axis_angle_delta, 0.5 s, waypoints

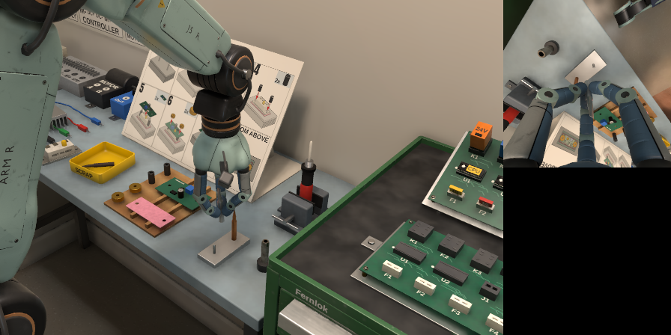R 362 119 105, 0 0 -100, -51 86 0, 3, tips 0 -8 146, 9 6 147, -8 3 146. Base. Camera -31 -481 641, 51 67 -54, 81 -59 3

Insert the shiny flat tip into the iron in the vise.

position: 15.0 -0.5 12.4; rotation: 0.03 0.04 -1.00 4.6; gripper: 0.0; thumb: 0.0 1.2 -0.7; index: -1.7 -1.1 -1.2; middle: 1.6 -0.6 -0.9
